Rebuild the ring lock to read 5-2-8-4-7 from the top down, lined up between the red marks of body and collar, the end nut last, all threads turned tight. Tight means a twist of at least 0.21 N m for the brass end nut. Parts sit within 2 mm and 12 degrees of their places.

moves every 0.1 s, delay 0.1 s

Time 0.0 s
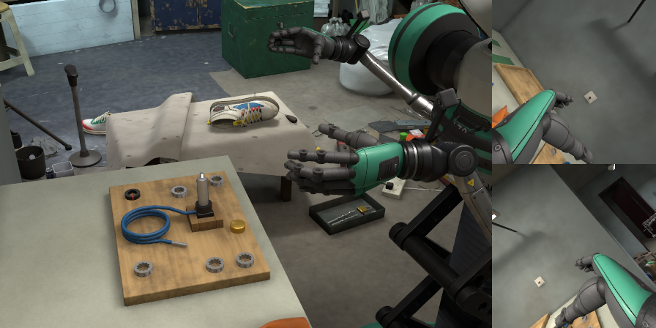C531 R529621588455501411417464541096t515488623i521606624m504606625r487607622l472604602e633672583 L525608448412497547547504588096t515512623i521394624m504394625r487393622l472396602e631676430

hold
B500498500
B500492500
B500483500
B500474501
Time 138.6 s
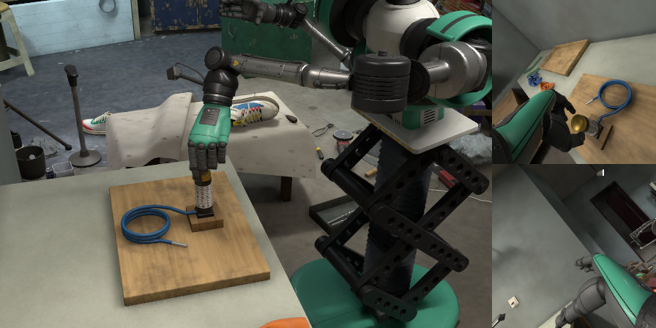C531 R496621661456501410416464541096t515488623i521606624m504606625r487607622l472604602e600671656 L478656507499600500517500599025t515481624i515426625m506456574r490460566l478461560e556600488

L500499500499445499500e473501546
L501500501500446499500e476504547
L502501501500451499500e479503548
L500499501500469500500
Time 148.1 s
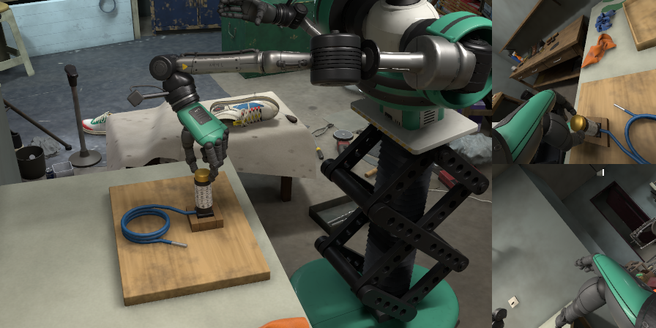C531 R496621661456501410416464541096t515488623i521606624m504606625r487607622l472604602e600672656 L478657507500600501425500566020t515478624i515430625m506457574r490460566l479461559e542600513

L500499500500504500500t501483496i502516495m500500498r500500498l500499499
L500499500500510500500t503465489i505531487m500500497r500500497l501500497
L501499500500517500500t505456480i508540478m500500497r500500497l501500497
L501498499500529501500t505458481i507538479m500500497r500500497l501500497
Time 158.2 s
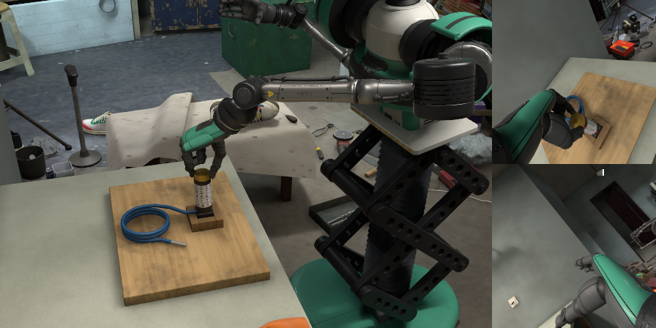C531 R495621661456501410416464541096t515488623i521606624m504606625r487607622l472604602e600672656 L478657508499600501597501475013t517471624i515432625m507455563r490457556l478459551e579594470

L501497501500511500500
L502497501500507500500
L502497501500506500500
L501497501500506500500
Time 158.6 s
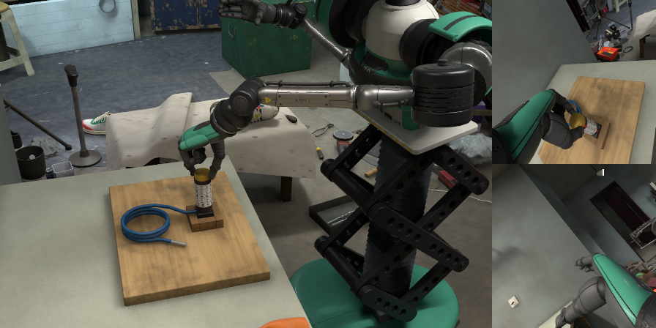C531 R495621661456501410416464541096t515488623i521606624m504606625r487607622l472604602e600672656 L478657508499600501592501462013t517471624i515432625m507455563r490457556l478459551e579597470

L501497501500506500500
L501497501500508500500
L502496501500512500500
L501496501500512500500
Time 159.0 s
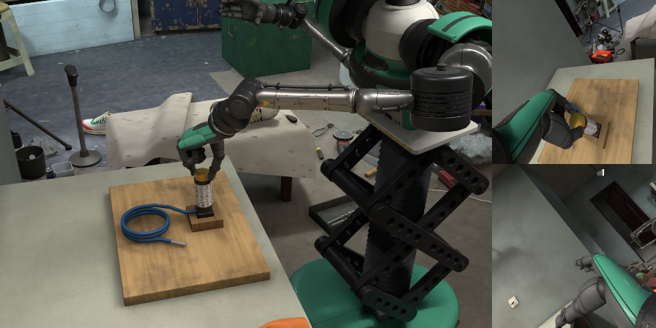C531 R495621661456501410416464541096t515488623i521606624m504606625r487607622l472604602e600672656 L478657508499600501588501453013t517471624i515432625m507455563r490457556l478459551e579599470

hold
L501497501
Lt499461481
hold
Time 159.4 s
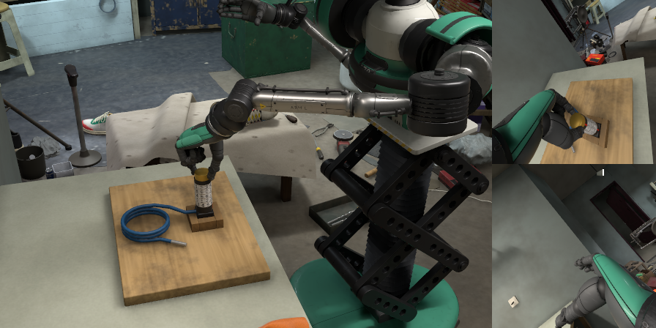C531 R495621661456501410416464541096t515488623i521606624m504606625r487607622l472604602e600672656 L478657508499600501584501446013t517471624i515432625m507455563r490457556l478459551e578601470

L501497501500501500500
L501497501500504499500
L501496501499507499500
L501496501499510499500
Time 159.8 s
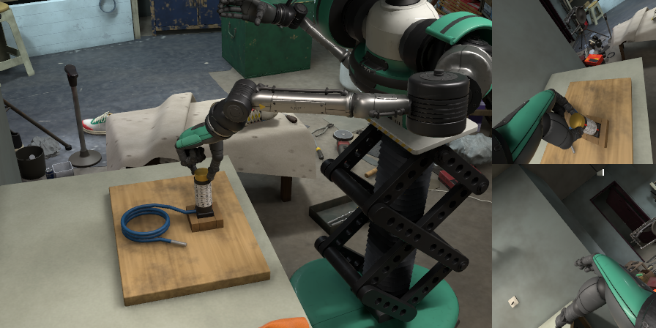C531 R495621661456501410416464541096t515488623i521606624m504606625r487607622l472604602e600672656 L478657508500600501583500444013t516471624i515432625m507455563r490457556l478459551e578601470

L501497501500512500500e494501503
L502497501500514500500
L502496501500516500500
L502496501500517500500
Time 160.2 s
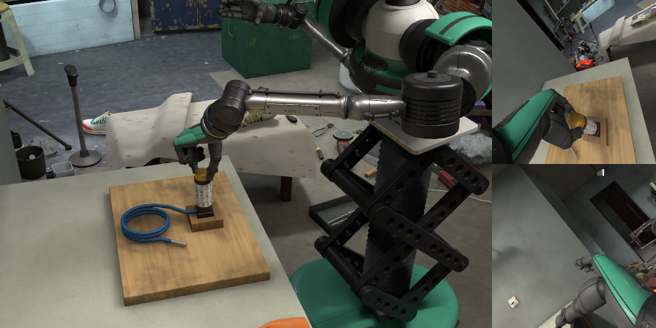C531 R495621661456501410416464541096t515488623i521606624m504606625r487607622l472604602e600672656 L478657508500600500572500431013t516471624i515432625m507455563r490457556l478459551e576602471

L501496501500516500500
L501496500500510500500
hold
L502496501
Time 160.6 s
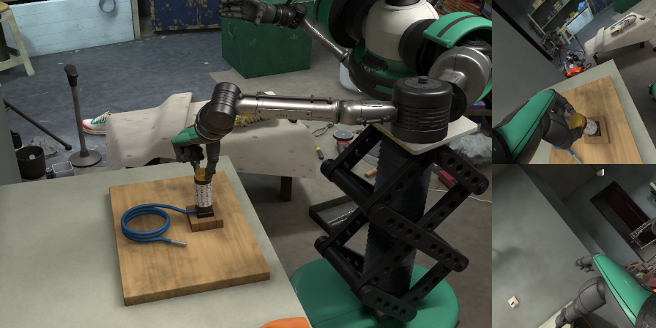C531 R495621661456501410416464541096t515488623i521606624m504606625r487607622l472604602e600672656 L478657508500600501559500420013t516471624i515432625m507455563r490457556l478459551e572605473

hold
hold
L501499501500500500500
hold
hold
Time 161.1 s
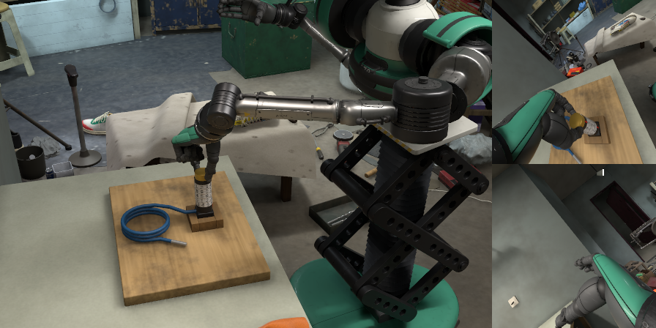C531 R495621661456501410416464541096t515488623i521606624m504606625r487607622l472604602e600672656 L478657508500600501560501420013t516471624i515432625m507455563r490457556l478459551e572605473

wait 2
L501499500500500500500
hold
L501499501
Lt499462481i509547474
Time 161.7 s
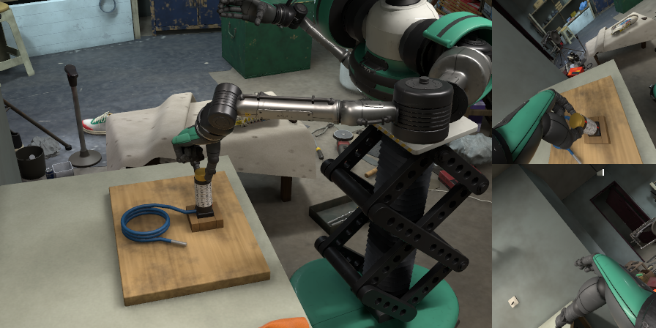C531 R495621661456501410416464541096t515488623i521606624m504606625r487607622l472604602e600672656 L478657508500600501561501420013t516471624i515432625m507455563r490457556l478459551e573605472

Lt499474490i506533487
L501497501499502500500t499493498i501508498
L502496500t500501500i500499500
L501496500499502500500i500498500
Lt500501500i500499500
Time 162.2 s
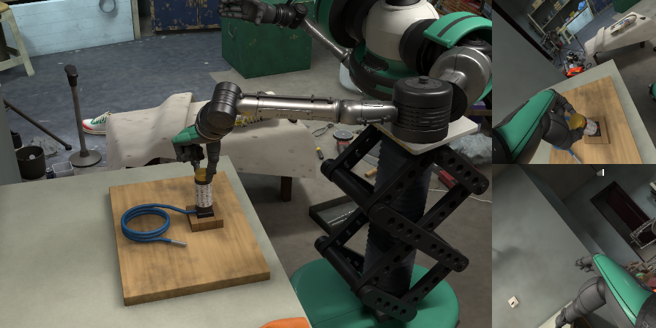C531 R495621661456501410416464541096t515488623i521606624m504606625r487607622l472604602e600672656 L478657508500600500560500420016t515473624i514430625m507455563r490457556l478459551e572605473

L501499500500501499500t500501500i500499500
Lt500508500i500494500m500501503r500501502l500501501
L500500500t500511500i501491500m500501507r500503503l501502505
Lt500508500i501495500m500502507r500502506l501501504
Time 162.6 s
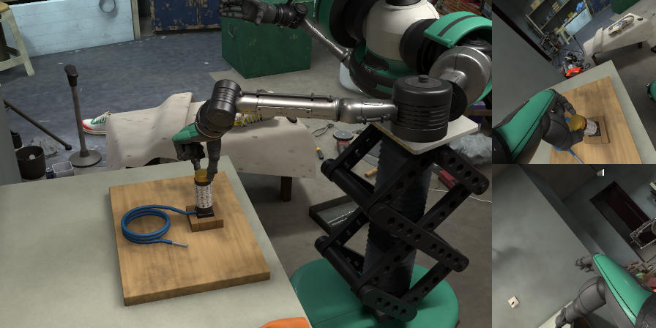C531 R496621661456501410416464541096t515488623i521606624m504606625r487607622l472604602e600672656 L479656508501600500558500419021t515476624i514427626m507456563r490458556l478459551e572605473

Lt500503500i501500500m500500506r500501504l501502504
Lm500500505r500500503l501501504
Lt500501500i499500500r500500502l500500504
L500493500500498500500t500503500i500497500r500500502
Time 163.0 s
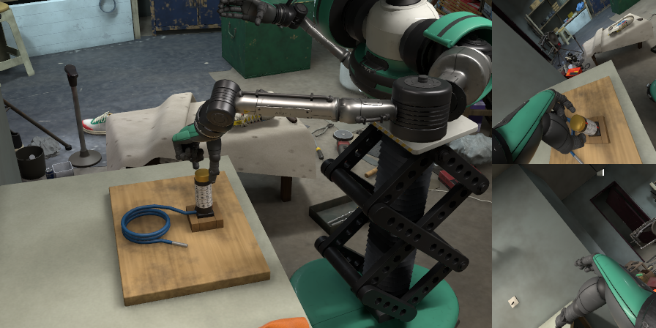C531 R496621661456501410416464541096t515488623i521606624m504606625r487607622l472604602e600672656 L478656508501600500558500419030t515484624i515422626m507457572r490460562l479461557e572605473

L500484500501496499500r500500502
L502478499502491498500r500500502
L504478498504486496500r500500502
L508480496505483495500
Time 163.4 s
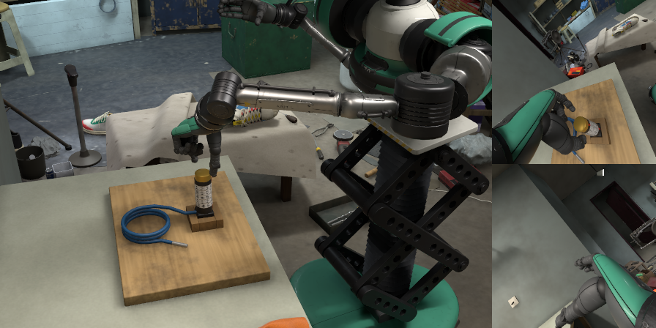C531 R496621661456501410416464541096t515488623i521606624m504606625r487607622l472604602e600672656 L479651508502600501563500423034t515487624i515420626m507457574r490460565l478461559e573603472

L512483495505482495500e517489492
L517487494505482495500e523489490
L521489494506482496500e526491489
L523492492507482496500
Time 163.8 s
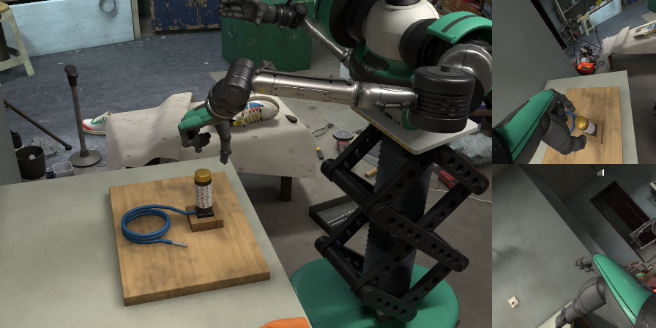C531 R496621661456501410416464541096t515488623i521606624m504606625r487607622l472604602e600672656 L483644506507599509580500440034t515487624i515420626m507457574r490460566l478461559e580599469

L524493491507482497500
L525494491506482497500
L525493492506482497500
L526493492507482497500
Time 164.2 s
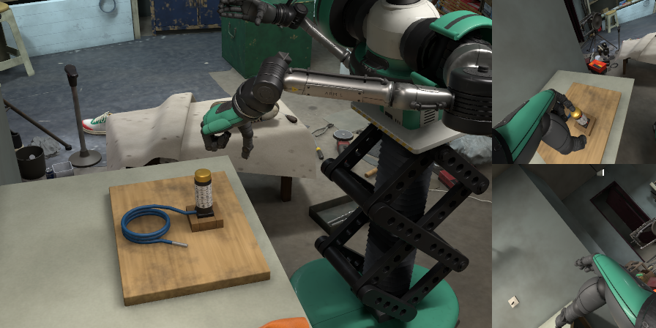C531 R496621661456501410416464541096t515488623i521606624m504606625r487607622l472604602e600671656 L493642503507598521593501463034t515487624i515420626m507457574r490460566l478461559e593598465

L526494492507483498500
L525494492506485499500
L523494493505488499500
L516495495503493499500
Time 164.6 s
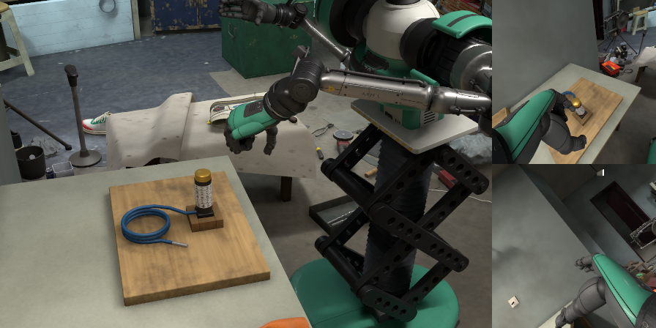C531 R496621661456501410416464541096t515488623i521606624m504606625r487607622l472604602e600671656 L503639501503595531599501486034t515487624i515420626m507457574r490460566l478461559e608599462

L508498498502497499500
hold
hold
hold
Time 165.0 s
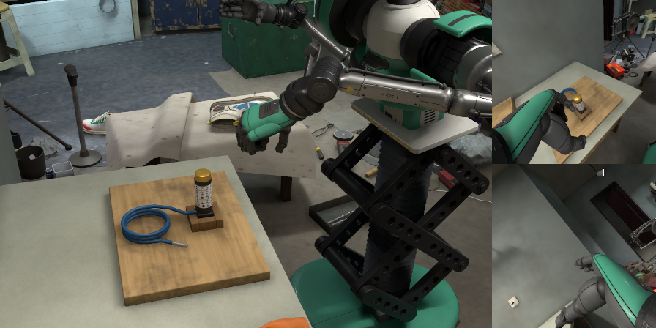C531 R496621661456501410416464541096t515488623i521606624m504606625r487607622l472604602e600671656 L507638499502594535600501493034t515487624i515420626m507457574r490460566l478461559e613600462

hold
hold
hold
hold
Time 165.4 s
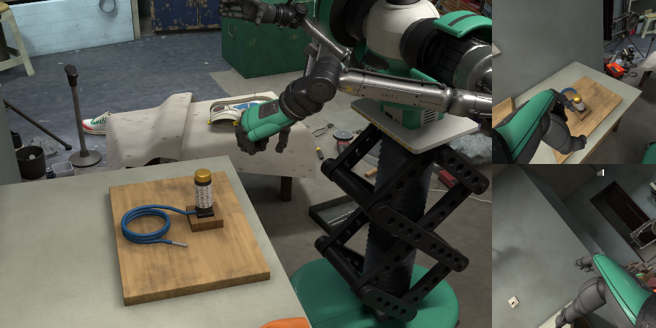C531 R496621661456501410416464541096t515488623i521606624m504606625r487607622l472604602e600671656 L507638499502594534600500493034t515487624i515420626m507457574r490460566l478461559e613600462

hold
hold
hold
hold
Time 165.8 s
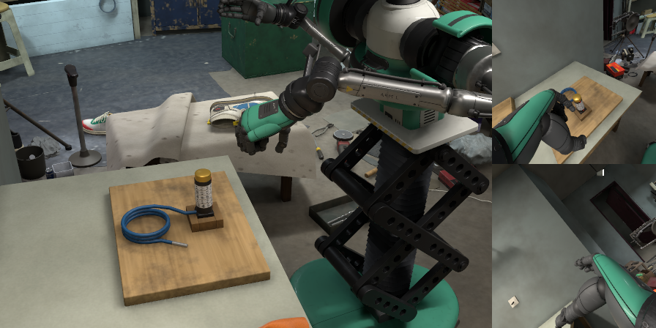C531 R496621661456501410416464541096t515488623i521606624m504606625r487607622l472604602e600671656 L507638499502594534600500493034t515487624i515420626m507457574r490460566l478461559e613600462

done
